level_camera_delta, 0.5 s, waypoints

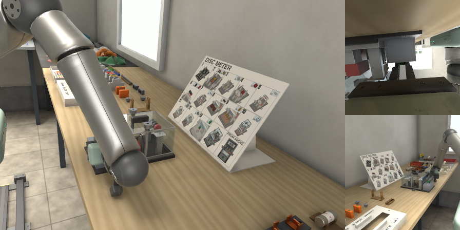R -166 346 616, -49 21 85, -87 0 -50, 15. Base. Camera 414, 4 38 92, 99 -10 0

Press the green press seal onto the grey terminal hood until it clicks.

R500506500500500500493
